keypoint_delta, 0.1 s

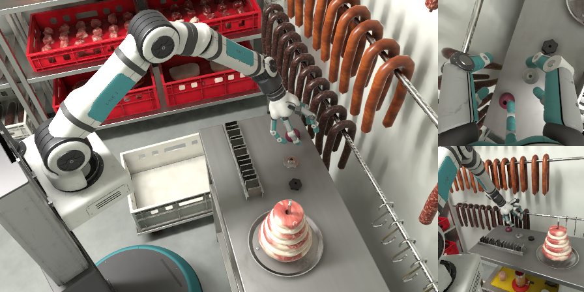R 199 1040 918, 46 84 -29, -77 54 33, 99, tips 0 -62 147, 52 -16 147, 32 44 147, -33 45 147, -52 -17 147. Base. Camera 1163, -5 77 64, 100 6 0

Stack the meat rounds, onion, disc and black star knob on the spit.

R510499511472535519484496510t500508500i495501500m497495500r507491500l506502500 B500500500
